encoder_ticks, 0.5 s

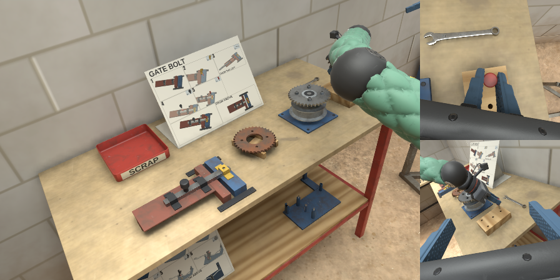R joints 22 50 39 122 -82 88 -5, 565 -549 292, 74 62 -27, 62 -78 -8, 110. L joints 115 -2 -108 84 -89 51 51, 790 -363 105, 42 -35 -84, -64 -76 0, 18. Torso joints 482. Base. Camera 423 875 767, 52 -59 -62, -81 -58 -12
2302,2618,2491,3438,1116,3053,1991,110,3356,2024,814,3006,1038,2623,2627,18,482,0,0,2048

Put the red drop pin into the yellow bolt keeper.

2303,2619,2490,3439,1116,3052,1991,110,3410,2092,836,3038,1081,2673,2621,0,482,0,0,2048
